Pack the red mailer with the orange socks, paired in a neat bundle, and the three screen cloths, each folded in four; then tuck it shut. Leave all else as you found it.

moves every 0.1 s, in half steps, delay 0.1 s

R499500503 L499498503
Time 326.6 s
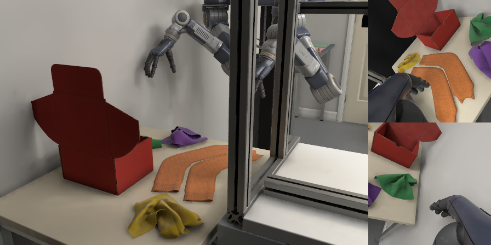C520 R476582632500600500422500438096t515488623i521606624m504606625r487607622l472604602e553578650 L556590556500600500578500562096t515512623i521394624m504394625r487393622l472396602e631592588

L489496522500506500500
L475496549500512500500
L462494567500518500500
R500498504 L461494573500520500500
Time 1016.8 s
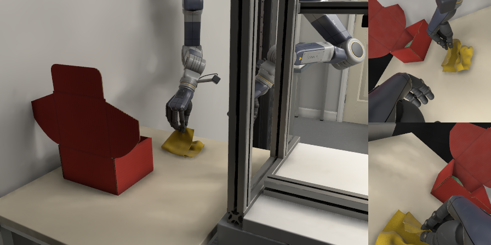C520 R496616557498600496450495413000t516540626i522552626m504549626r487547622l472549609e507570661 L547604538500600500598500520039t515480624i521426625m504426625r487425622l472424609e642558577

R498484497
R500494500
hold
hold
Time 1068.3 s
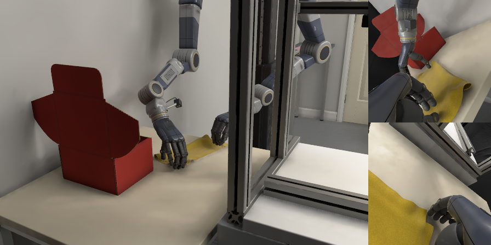C520 R488633528491599491567500426074t514501624i521589625m504589625r488590622l473591609e501567618 L529632563467593481580538546009t515465624i521441625m504441625r487440622l472438609e628561617

R501498502t500504500
R501492502t500504500
R501486502t500503500i500500499
R501482502t500501500i500501499
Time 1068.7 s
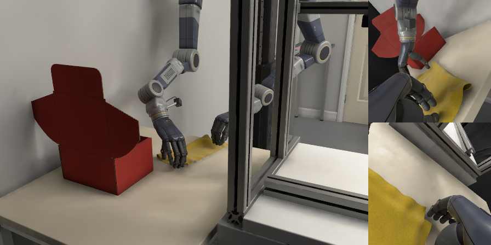C520 R488632528491599492567500426069t514505624i521588626m504589625r488590622l473591609e501567618 L529632563467593481580538546010t515466625i521441625m504441625r487440622l472438609e628561617

R501482502t500499500
R501482502t500502500i500498500m500498500r500498500l500498500 Lt500508501
R499486503500504500500t501503500m500499500r500497500l500498501
R497494504500514500500t500501500r500499500
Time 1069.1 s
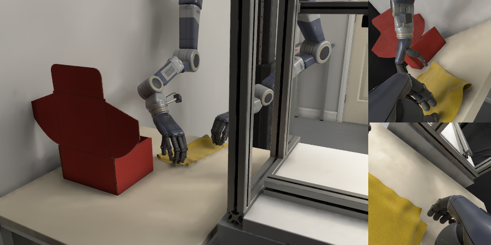C520 R488629528491599491567500426067t515506624i521587625m504589625r488589622l473590609e501568619 L529632563467593481580538546010t515466625i521441625m504441625r487440622l472438609e628561618

R497500502501518502500t500501500i500499500m500499500r500496500l500496500
R496500505501520502500t500506500i500496500m500498500r500494500l500494500 Lt499508501
R496498505500520500500t500505500i500495500m500495500r500495500l500497500
R496500505500520500500t500505500i500494500m500493500r500495500l500496500
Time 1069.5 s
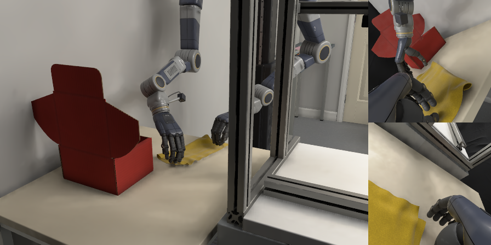C520 R487629529490599494556501417060t515510624i521584625m504587625r488583622l473584609e502569622 L529632563467593481580538546010t515466624i521441625m504441625r487440622l472438609e628561618

R495498503501520502500t500504500i500495500m500495500r500495500l500495500
R496500505501520502500t500504500i500495500m500495500r500495500
R497498504500518500500t500504500i500495500m500495500r500495500l500496500
R496500505500518500500t500504500i500495500m500495500r500495500l500495500 Lt500507502
